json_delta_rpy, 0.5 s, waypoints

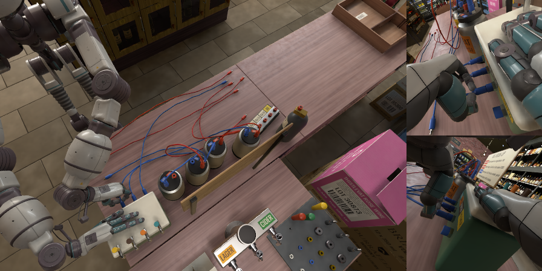R 979 -96 110, 9 46 -88, 21 86 47, 33, tips 66 130 91, 37 177 119, 6 190 126. L 873 -46 79, 22 -1 -98, 4 -100 2, 0, tips 20 -46 134, 28 -69 137, 9 -55 88. Base. Camera 1188 134 1184, -30 27 -91, 58 81 4

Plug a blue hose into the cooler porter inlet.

{"right": {"position": {"x": 2.2, "y": -1.3, "z": -33.9}, "rotation": {"roll": -0.6, "pitch": -1.1, "yaw": -0.1}, "grip": 0.25, "thumb": {"thumb_x": 5.0, "thumb_y": -3.0, "thumb_z": 1.0}, "index": {"index_x": -0.7, "index_y": -2.1, "index_z": 3.1}, "middle": {"middle_x": 1.1, "middle_y": -8.9, "middle_z": 9.9}}, "left": {"position": {"x": 16.3, "y": -2.2, "z": -5.0}, "rotation": {"roll": 0.1, "pitch": 0.1, "yaw": 0.3}, "thumb": {"thumb_x": 5.2, "thumb_y": -9.6, "thumb_z": -3.8}, "index": {"index_x": 2.5, "index_y": 12.6, "index_z": -6.0}, "middle": {"middle_x": 0.0, "middle_y": 0.0, "middle_z": -1.8}}, "base": {"forward": 0.1, "left": -0.5, "turn_left": 0.0}}
